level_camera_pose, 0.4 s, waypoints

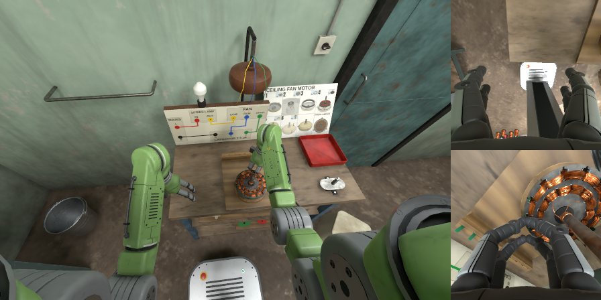R 147 735 442, -6 100 5, -55 1 -83, 0, tips 19 -4 146, 18 4 145, -18 6 147, -18 -6 147. L -196 638 256, 0 100 0, 99 0 11, 126, tips 18 74 147, 18 -74 147, -18 -74 147, -18 74 147. Base. Camera 825, 0 80 60, 100 0 0
R537684360494600505445501417000t500500500i500500500m500500500r500500500 L451660314500600500599500511126t500500500i500500500m500500500r500500500 B500500500

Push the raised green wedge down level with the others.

R537687360493600505445500417000t500505497i500493498m500490495r500509496 L451659314500600500599500511126
